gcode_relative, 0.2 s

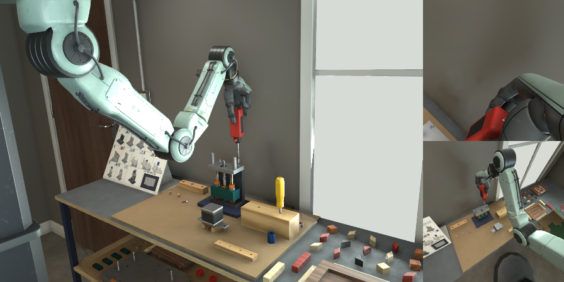R 738 122 375, 1 0 -100, 96 27 1, 36, tips 17 27 149, 31 81 150, 8 83 150, -14 52 67. Base. Camera -233 -786 641, 66 71 -26, 72 -69 -6

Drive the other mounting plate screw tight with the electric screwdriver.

G91 G1 X-0.3 Y0.5 Z-2.6 A0.0 B0.0 C0.0 S21.1
